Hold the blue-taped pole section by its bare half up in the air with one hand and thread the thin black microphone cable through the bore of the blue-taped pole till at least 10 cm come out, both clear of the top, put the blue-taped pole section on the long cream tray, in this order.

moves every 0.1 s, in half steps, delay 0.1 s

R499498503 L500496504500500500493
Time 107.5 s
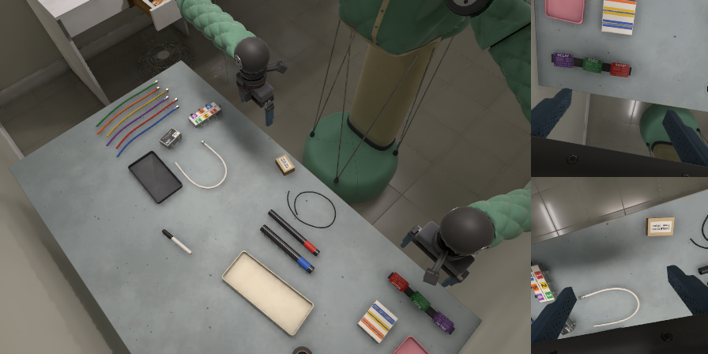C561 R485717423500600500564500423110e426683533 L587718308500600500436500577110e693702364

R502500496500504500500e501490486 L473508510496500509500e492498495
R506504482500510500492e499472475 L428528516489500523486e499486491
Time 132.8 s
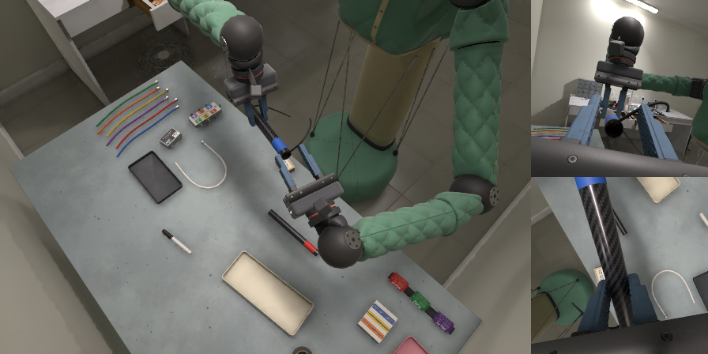C561 R488680387508599487411501454023e432654504 L506663352455475586589500546044e633726361

R490544504518490517500e514452470 L506490491e465516512
R487578494498482515500e504502491 L509472488e455514511
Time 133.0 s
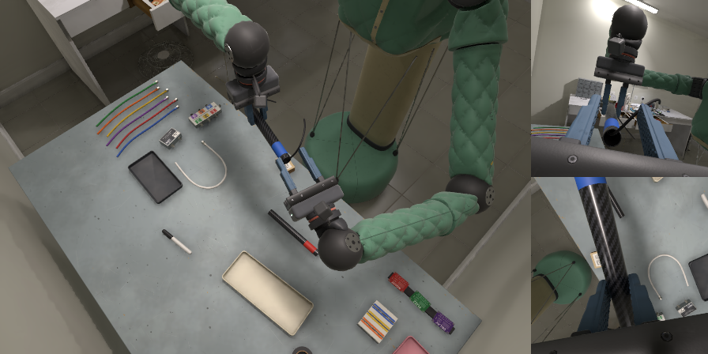C561 R488682387501600498412500453023e433647501 L507664351455475586589500546044e631728362

R491594482491480512500 L509462488e453510508
R499592468490480511500 L509462488e464498499
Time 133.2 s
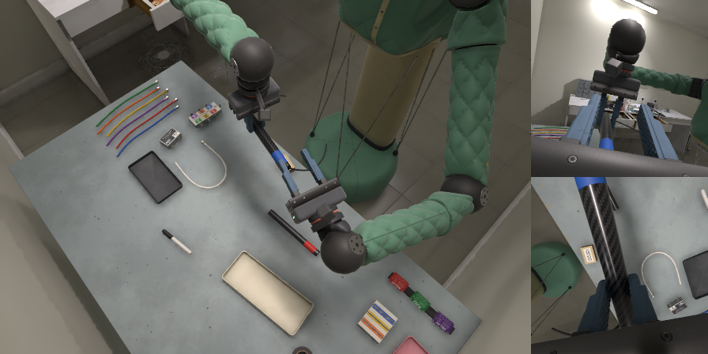C561 R486693386496600496416495446023e433650501 L508661349455475586589500546044e628729363

R512584448489482509500 L507472489
R522570432491486508500 L507480493
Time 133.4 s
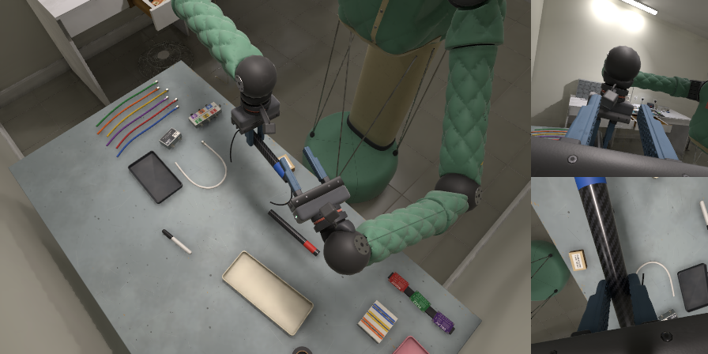C561 R486704381493599493420490440023e436654497 L509657347455475586589500546044e626729363

R529562421494488509500 L509480495
R531556417493486507500 L507480496
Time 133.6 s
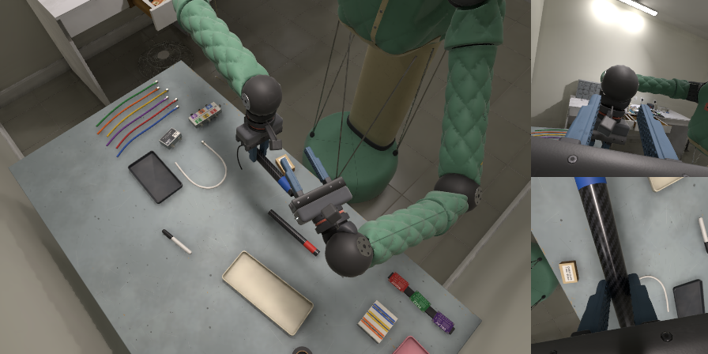C561 R489711372490599490424486437023e440658490 L509656346455475586589500546044e626728362

R529552421493486507500 L503482498
R527552422493488507500 L502484499
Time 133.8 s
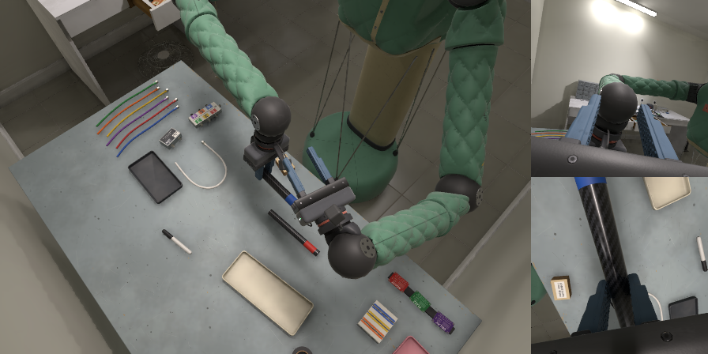C561 R492718363488599488428483433023e445660483 L510654345455475586589500546044e626727362

R530554418491488508500 L502482499
R530554418490488506500 L503482498
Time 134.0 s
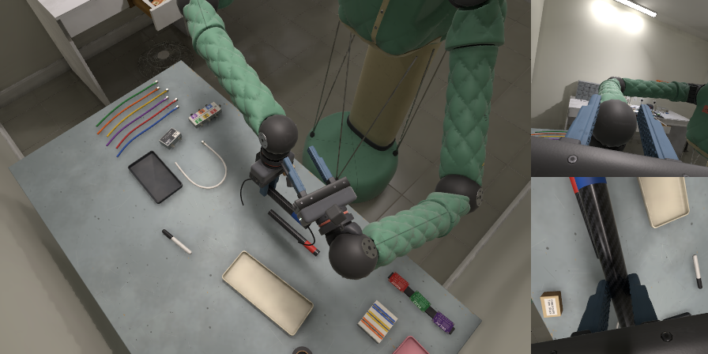C561 R495724354486598485431479430023e451663476 L510653344455475586589500546044e625726361

R527554418491486505500 L505482497
R521556416493486507500e578552433 L505482497
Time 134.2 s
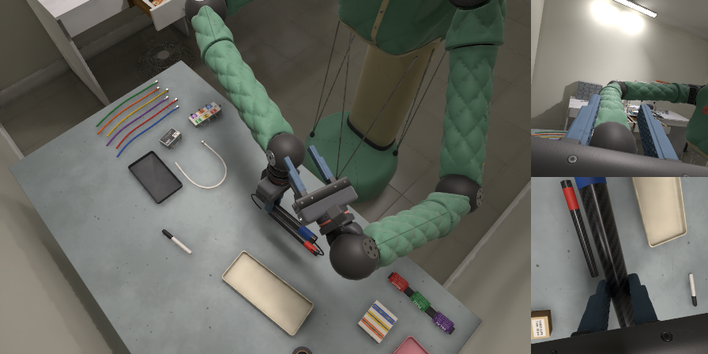C561 R498731345484597482436476427023e458666470 L510651344455475586589500546044e625725361

R506550421493490507500e576554441 L504486500
R491548428 L501490502
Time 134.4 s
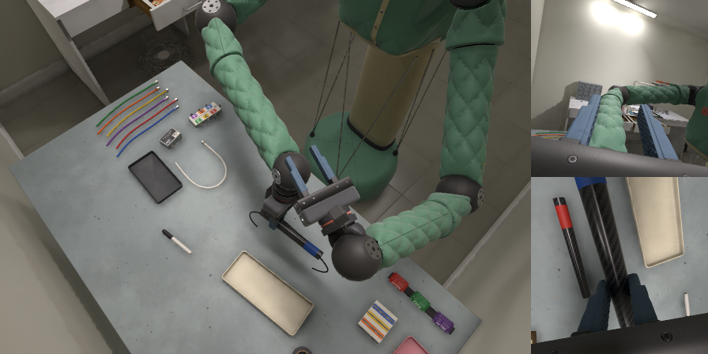C561 R500738335483596479440473425023e465671464 L511650343455475586589500546044e625725360

R472544435496498500500
R462542441
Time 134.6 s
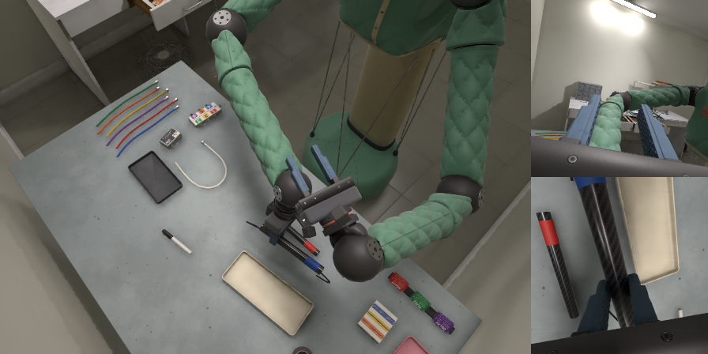C561 R498743327482596478441472424023e472674459 L511649343455475586589500546044e625724360

R457540446
R461536449
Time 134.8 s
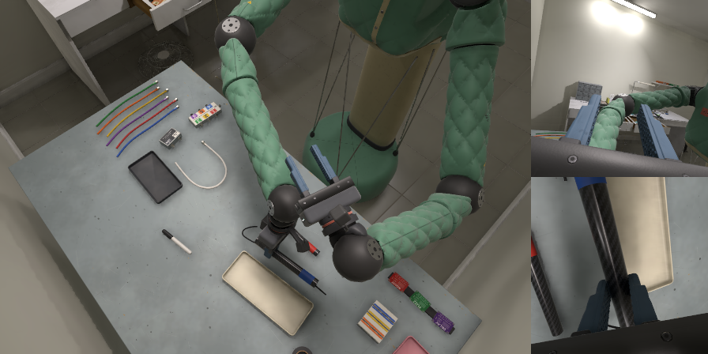C561 R493748321483596478441472424023e478676456 L511649343455475586589500546044e625725360

R465534455
R472530466 L502496503
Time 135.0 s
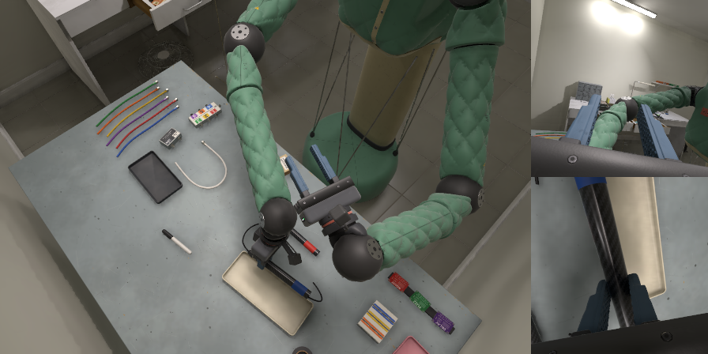C561 R489753315483596478442472424023e485678451 L511649343455475586589500546044e625725360

R480520479
R488510491
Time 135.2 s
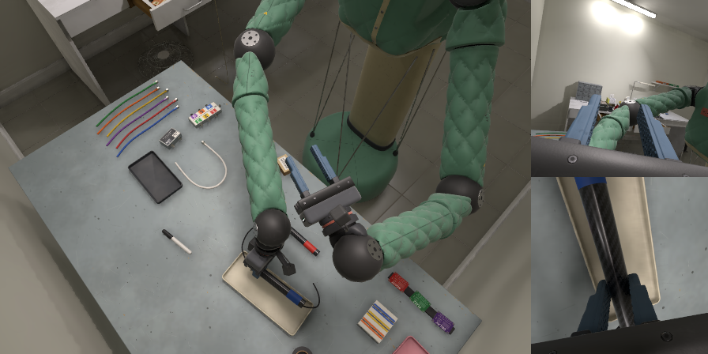C561 R486757311482596478441472424023e490679449 L511649343455475586589500546044e625725360

R494502499
hold
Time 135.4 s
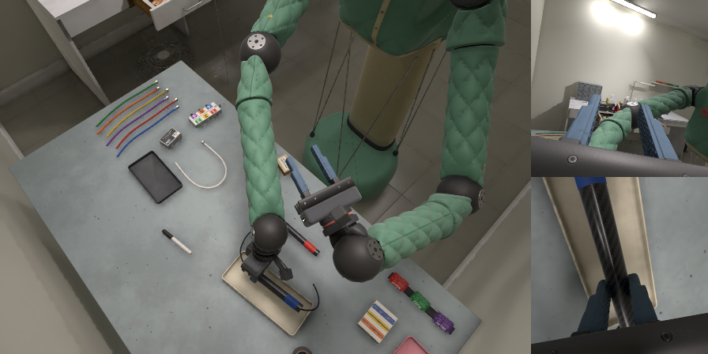C561 R485758310482596477441471424023e491679448 L511649343455475586589500546044e625725360

hold
hold
